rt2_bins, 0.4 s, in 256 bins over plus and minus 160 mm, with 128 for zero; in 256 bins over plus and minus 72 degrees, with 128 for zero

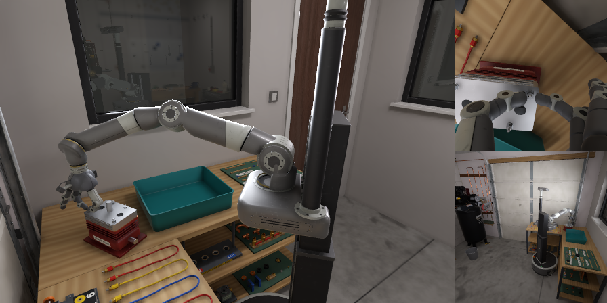R 794 119 153, 0 0 -100, 99 -17 0, 13, tips 0 -19 158, 30 112 167, 0 17 160, -30 112 167. Base. Camera 9 858 753, 24 -90 -35, -97 -25 0

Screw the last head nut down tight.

0 127 129 128 128 128 205 233 128 128 128 128 135 122 128 128 128 128 134 124 128 128 128
